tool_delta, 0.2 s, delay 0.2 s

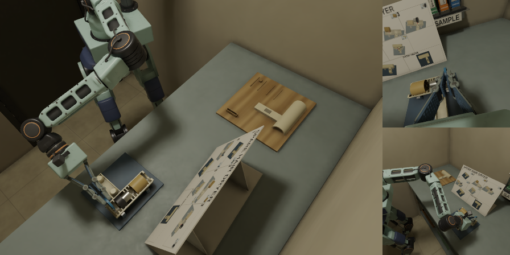R -309 839 340, 62 58 -53, -65 0 -76, 5. Base. Camera 1770, -4 82 58, 100 5 0

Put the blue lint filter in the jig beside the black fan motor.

R484499511499500500496 B500500500
